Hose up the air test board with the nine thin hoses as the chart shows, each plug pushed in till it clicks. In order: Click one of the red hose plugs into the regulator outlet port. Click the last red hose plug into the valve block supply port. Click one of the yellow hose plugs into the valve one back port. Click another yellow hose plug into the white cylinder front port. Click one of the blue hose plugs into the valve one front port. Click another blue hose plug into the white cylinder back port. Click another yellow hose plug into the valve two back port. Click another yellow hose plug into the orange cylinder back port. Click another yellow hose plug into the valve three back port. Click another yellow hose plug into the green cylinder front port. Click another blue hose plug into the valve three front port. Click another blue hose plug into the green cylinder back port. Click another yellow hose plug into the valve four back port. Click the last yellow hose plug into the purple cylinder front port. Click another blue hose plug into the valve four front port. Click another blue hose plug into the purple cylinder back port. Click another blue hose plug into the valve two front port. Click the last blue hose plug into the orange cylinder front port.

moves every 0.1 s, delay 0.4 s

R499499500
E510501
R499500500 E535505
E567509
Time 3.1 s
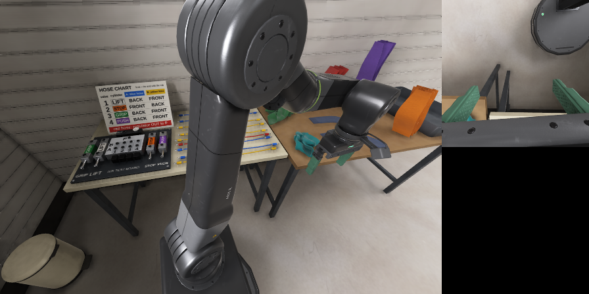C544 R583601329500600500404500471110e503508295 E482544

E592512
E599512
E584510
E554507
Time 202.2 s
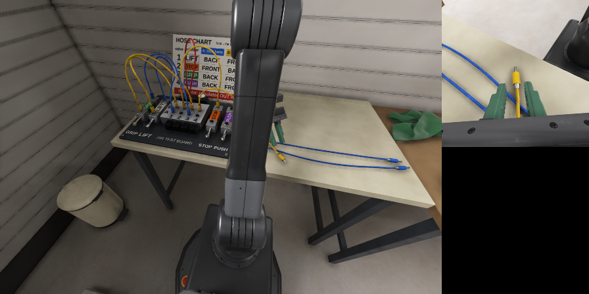C548 R555612352531564430409499460027e516513328 E513548

R505508486500500499500
R506510482
R507512482
R505512487500499500500
R503510493
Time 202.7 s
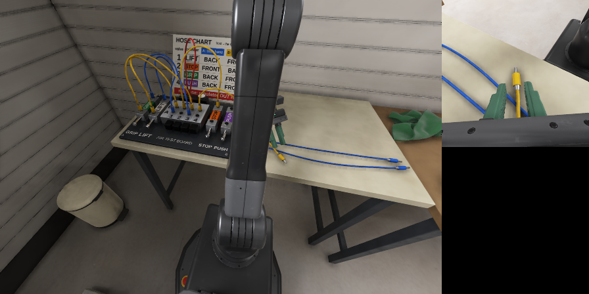C548 R556613350531564430409500460027e516513328 E513548

R501508496
R501507497
hold
hold
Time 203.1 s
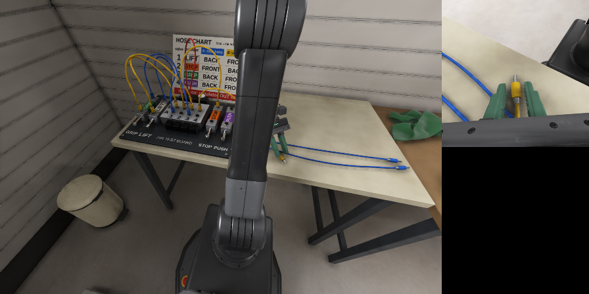C548 R558618344532564430409500459027e518513327 E513548

R500500499500500500474
hold
hold
hold
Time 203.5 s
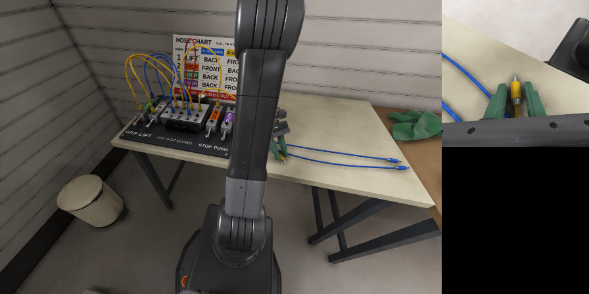C548 R559621343532564430409500459027e518514329 E513548

hold
hold
hold
hold
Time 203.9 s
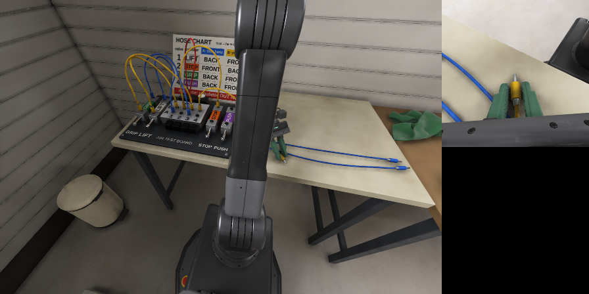C548 R559621343532564430409500459014e518514329 E513548

hold
hold
R499499499
hold
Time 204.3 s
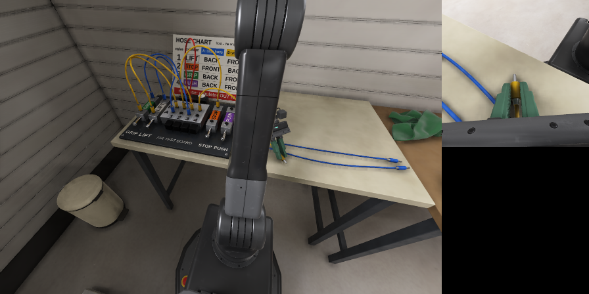C548 R559621343532564430409500459014e518514329 E513548

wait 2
R499495500501500500500
R499488500502501500500
R496482502505502499500
R492479507509504498500
R486480512512506497500
R482484515514507496500
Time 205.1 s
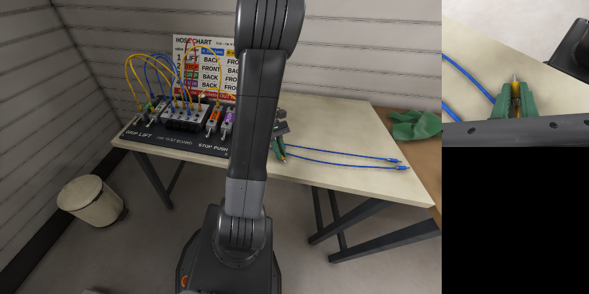C548 R558619343532565431409501459014e518512326 E513548

R480487517515508496500
R479488517516509496500
R479489517516508496500
R478490517515508496500
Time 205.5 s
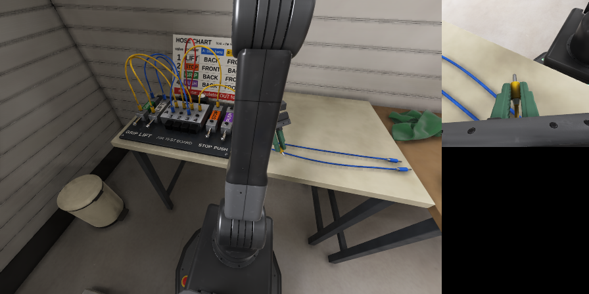C548 R555612347530572437407508465014e516509318 E513548

R478491516515509496500
R479491516516509496500
R479492515516508497500
R479492515516508498500
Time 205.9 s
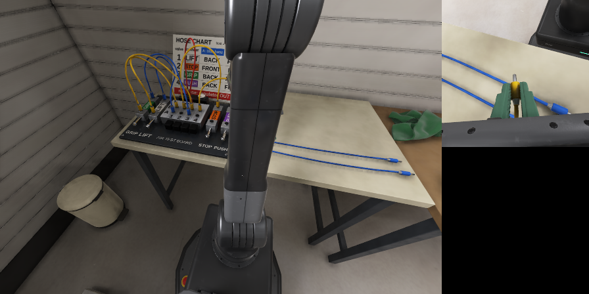C548 R546606355529583452404521480014e513506308 E513548

R480492515516508499500
R480492514516508500500
R481492514517508500500
R482493514517507500500
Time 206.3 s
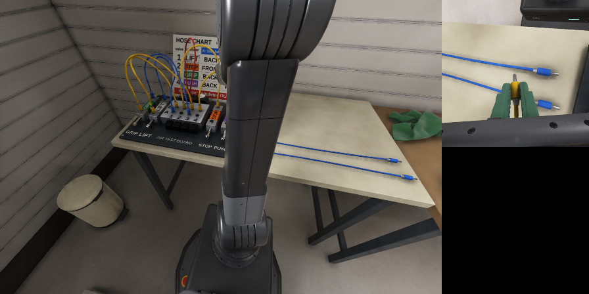C548 R536603362529590469405530499014e511504300 E513548

R483493514516507501500
R483493513516507501500
R483493512517507501500
R484493511517506500500
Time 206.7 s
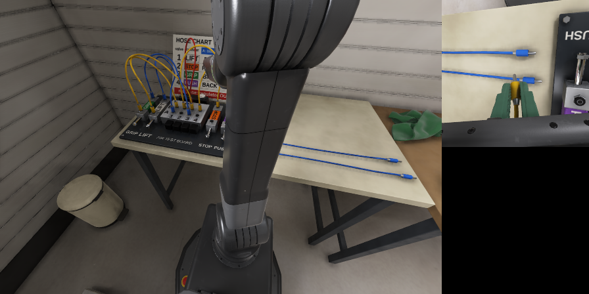C548 R527599369528595489406530519014e511503292 E513548

R484493510517506500500
R483493509518506500500
R483494507517505500500
R483496505517505499500
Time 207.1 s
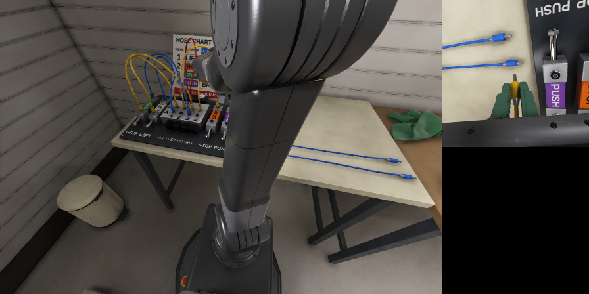C548 R519596376528595513410521537014e512503284 E513548

R485501503517505498500
R487506501517504498500
R492511500513503499500
R496514500509501499500
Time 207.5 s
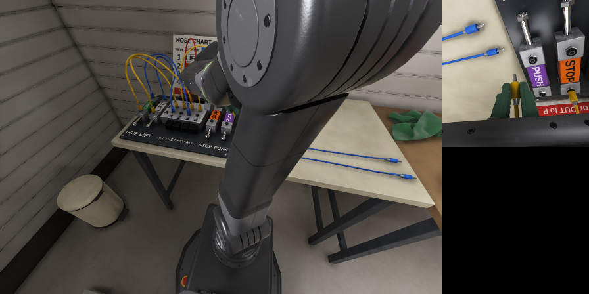C548 R511593379531589534414511550014e515503278 E513548

R499514501
R500510500501500500500
R501505500
hold
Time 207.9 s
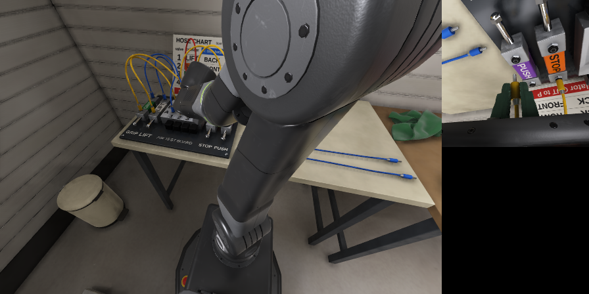C548 R506596380536578551417502556014e515503279 E513548

R500500500
hold
hold
hold
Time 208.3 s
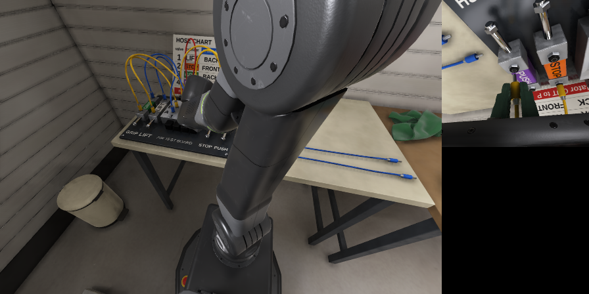C548 R506600380536577553417501556014e514503280 E513548

R501502500
R501504500501500501500
R501505500
R501505500
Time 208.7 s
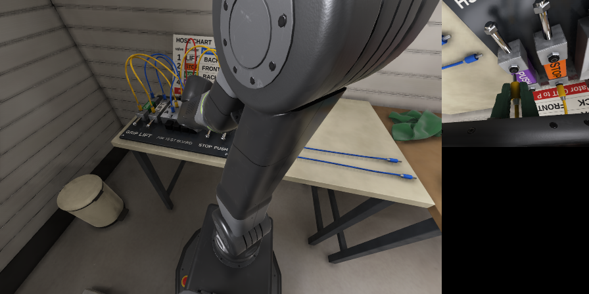C548 R506600380536577553417501556014e514503281 E513548

R500506500
R500506500
R501506500
R501507500
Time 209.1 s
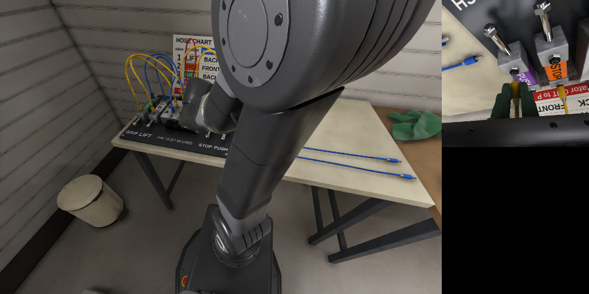C548 R506601380536577554417500556014e513503281 E513548

R501509501
R501508501498500500500
R501509501498500501500
R501511501
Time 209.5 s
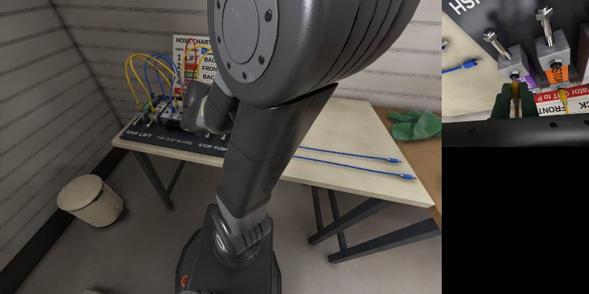C548 R506604380536576554417499556014e512503283 E513548

R501512501
R500500501500500500500
R501500501499500500500
hold
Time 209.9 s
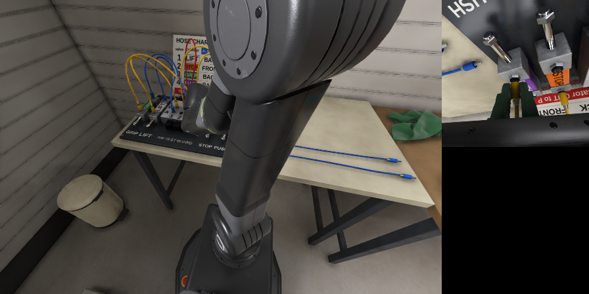C548 R506605380536577554417500556014e511503285 E513548

hold
hold
hold
R500500500500500500513
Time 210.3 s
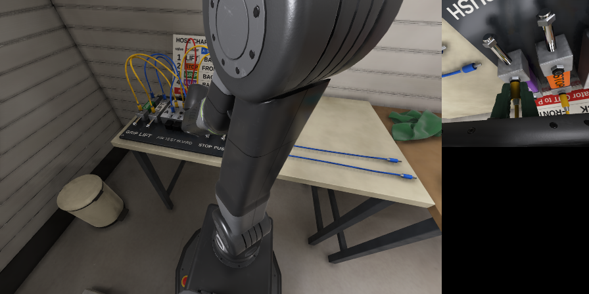C548 R506606380536577553417500556014e512503284 E513548

hold
hold
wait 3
R500500499
R498498496
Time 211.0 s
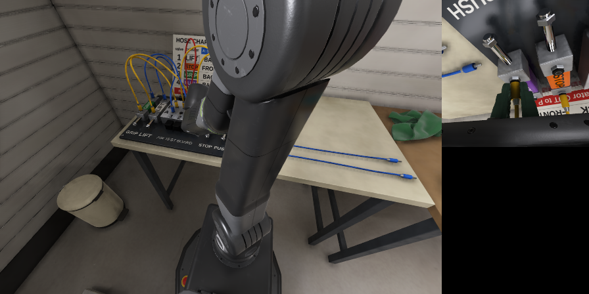C548 R506606380536577553417500556024e511503284 E513548

R496494492
R493492487498502502500
R490492483495504503500
R491494482491506504500
R493497482488508506500
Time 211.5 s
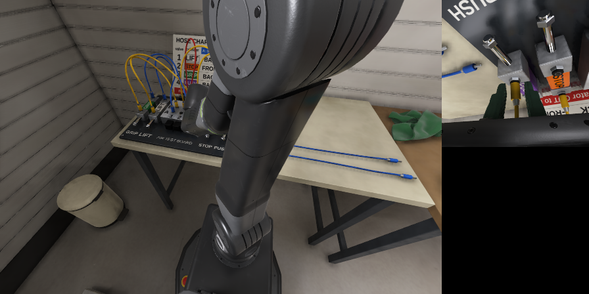C548 R506606379536577553417500556027e512503284 E513548

R495499483487509508500
R498500483487509508500
R500499482487509509500
R501499483487509509500
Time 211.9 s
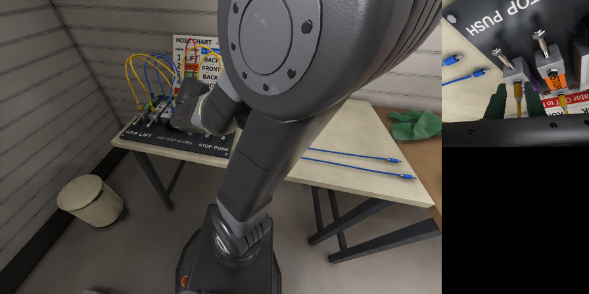C548 R502602372535583543421501562027e515503279 E513548

R503499483487509509500
R504499483487510509500
R505499483488510510500
R506499484489510510500
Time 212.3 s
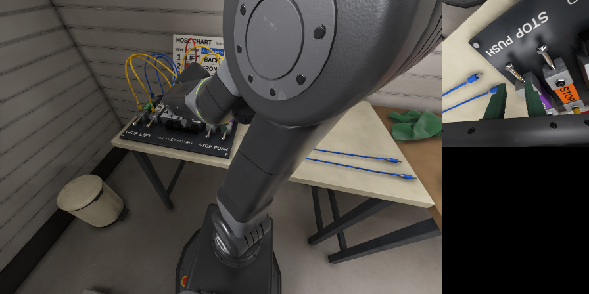C548 R501602364527594521430504571027e516503277 E513548

R508498484489510510500
R509498484489510510500
R510498486491511511500
R512497487491511511500
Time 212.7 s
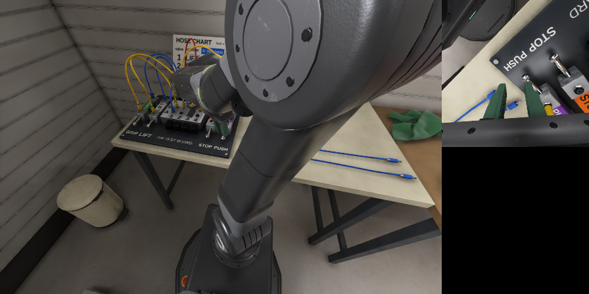C548 R502602356514599500440508580027e516503276 E513548

R515497489492511511500
R516497491493512511500
R518496494494513511500
R520497498495513510500
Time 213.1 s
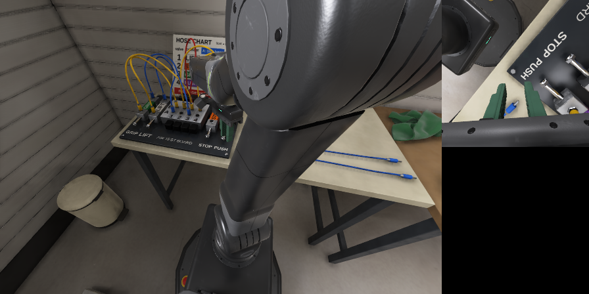C548 R506601350498599486451511586027e515503275 E513548

R523497502496514510500
R524497506498514510500
R524499511499514510500
R524500515500514510500
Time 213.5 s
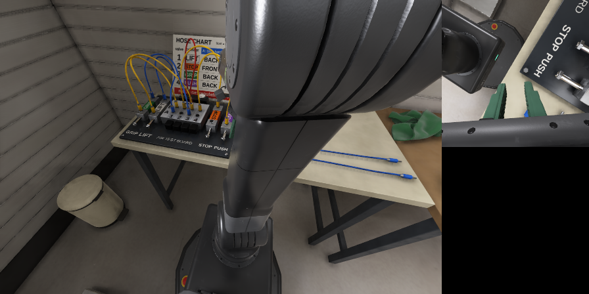C548 R513599346477595478465513593027e513503277 E513548

R523502519501514510500
R522504521502514510500
R521506523504513510500
R520508525505513511500
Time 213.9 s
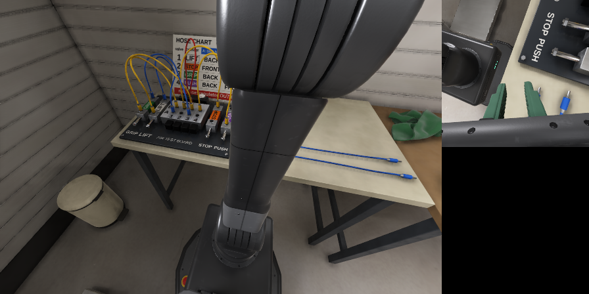C548 R524598350455588483486512598027e514503288 E513548

R516512525505512512500
R512516523506511512500
R505518519506510510500
R499518514505508508500
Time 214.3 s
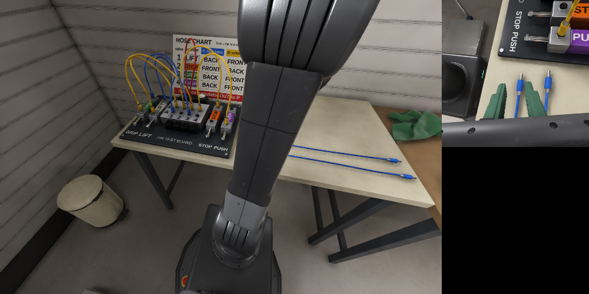C548 R534600359439580498505507600027e522505300 E513548

R495514507503504505500
R495509502501502502500
hold
R498500500
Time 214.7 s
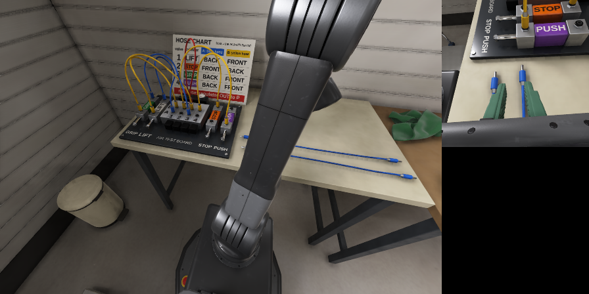C548 R538608369428568514521501598027e531508309 E513548

hold
hold
R493504501501500501500
R486509503
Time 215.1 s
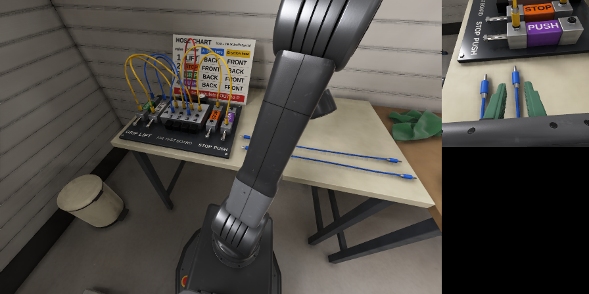C548 R537611370426565518524500597027e532509311 E513548

R482512504
R481513504
R486513502
R492512501
